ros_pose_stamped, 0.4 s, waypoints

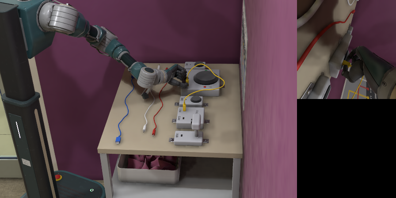R 368 -558 854, 38 -84 -40, 91 40 2, 4, tips 18 33 107, 18 59 109, 6 46 63, -10 43 56, -22 42 50. Base. Camera -1329 -1370 1981, 72 44 -54, 48 -87 -6
pose: {position: {x: 0.3685, y: -0.5584, z: 0.8540}, orientation: {x: 0.460, y: 0.698, z: -0.295, w: 0.464}}
gripper: {position: 0.0043}
thumb: {thumb_x: 0.0184, thumb_y: 0.0329, thumb_z: 0.1069}
index: {index_x: 0.0184, index_y: 0.0587, index_z: 0.1088}
middle: {middle_x: 0.0064, middle_y: 0.0457, middle_z: 0.0626}
ring: {ring_x: -0.0104, ring_y: 0.0435, ring_z: 0.0559}
little: {little_x: -0.0218, little_y: 0.0417, little_z: 0.0504}
base: {forward: 0.0000, left: 0.0000, turn_left: 0.000}

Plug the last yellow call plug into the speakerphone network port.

pose: {position: {x: 0.3685, y: -0.5584, z: 0.8500}, orientation: {x: 0.460, y: 0.697, z: -0.294, w: 0.465}}
gripper: {position: 0.0000}
thumb: {thumb_x: 0.0209, thumb_y: 0.0540, thumb_z: 0.0938}
index: {index_x: 0.0231, index_y: 0.0369, index_z: 0.0920}
middle: {middle_x: 0.0064, middle_y: 0.0457, middle_z: 0.0627}
ring: {ring_x: -0.0106, ring_y: 0.0436, ring_z: 0.0559}
little: {little_x: -0.0216, little_y: 0.0417, little_z: 0.0512}
base: {forward: 0.0000, left: 0.0001, turn_left: 0.000}
